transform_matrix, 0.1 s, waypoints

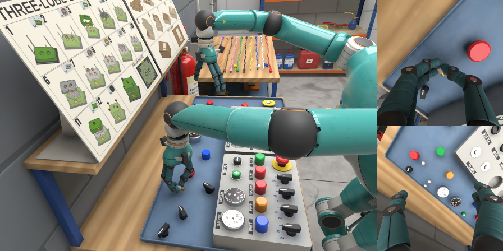R 610 -187 1000, 0 0 -100, -74 67 0, 126, tips 0 -75 146, 12 74 147, -12 74 147. L 650 229 854, 8 7 -99, -70 -71 -11, 2, tips 0 11 145, 12 -6 146, -12 -11 147. Base. Camera 460 786 1435, 20 -82 -54, -98 -19 -8
right matrix: -0.672 -0.740 -0.003 0.610 -0.740 0.672 0.004 -0.187 -0.001 0.005 -1.000 1.000; gripper: 0.126; thumb: 0.000 -0.075 0.146; index: 0.012 0.074 0.147; middle: -0.012 0.074 0.147
left matrix: 0.712 -0.697 0.083 0.650 -0.702 -0.708 0.073 0.229 0.008 -0.111 -0.994 0.854; gripper: 0.002; thumb: 0.000 0.011 0.145; index: 0.012 -0.006 0.146; middle: -0.012 -0.011 0.147
base: 0.000 0.000 0.000

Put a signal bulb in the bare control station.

right matrix: -0.673 -0.739 -0.006 0.609 -0.739 0.673 0.008 -0.187 -0.002 0.010 -1.000 1.000
left matrix: 0.819 -0.540 0.194 0.651 -0.571 -0.800 0.185 0.225 0.055 -0.262 -0.963 0.858; gripper: 0.000; thumb: 0.000 0.008 0.144; index: 0.012 -0.007 0.146; middle: -0.012 -0.007 0.146
base: -0.001 0.000 0.000
